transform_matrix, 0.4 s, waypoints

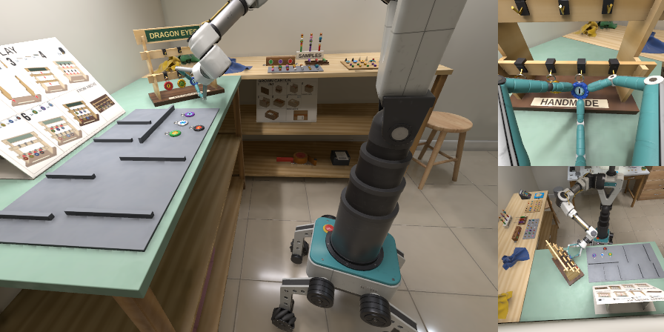R 737 -249 883, 73 -56 -39, -68 -55 -48, 29, tips 0 -22 166, 17 10 167, -19 10 167. Base. Camera 145 608 1143, 31 -75 -58, -93 -35 -5
matrix: -0.055 -0.684 0.727 0.737 -0.614 -0.551 -0.565 -0.249 0.788 -0.477 -0.390 0.883; gripper: 0.029; thumb: 0.000 -0.022 0.166; index: 0.017 0.010 0.167; middle: -0.019 0.010 0.167
base: 0.000 0.000 0.000

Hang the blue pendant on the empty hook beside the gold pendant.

matrix: -0.054 -0.684 0.728 0.736 -0.615 -0.552 -0.564 -0.248 0.787 -0.477 -0.391 0.885; gripper: 0.038; thumb: 0.000 -0.024 0.167; index: 0.022 0.014 0.166; middle: -0.022 0.012 0.167
